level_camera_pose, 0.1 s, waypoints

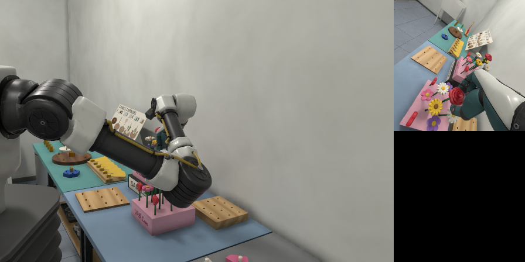R -97 346 1106, 0 100 0, -46 0 89, 25, tips 15 18 124, 15 72 125, 7 44 65, -10 42 58, -22 41 53. Base. Camera 587, 1 22 98, 100 -5 0
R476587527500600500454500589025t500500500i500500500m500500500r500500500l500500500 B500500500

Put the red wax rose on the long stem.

R476588526499600500454500589011t500507499i500493498r500499501l501499501
